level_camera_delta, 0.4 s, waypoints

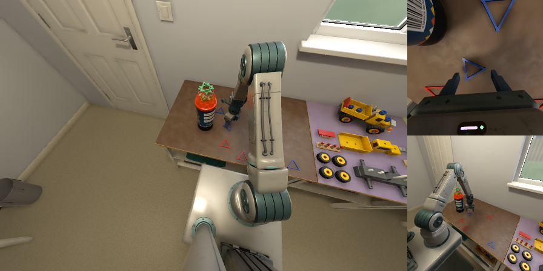R 179 754 517, 0 100 0, 69 0 73, 73. Base. Camera 1538, 0 87 48, 100 0 0

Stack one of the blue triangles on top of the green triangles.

R498531501500502500500 B500500500
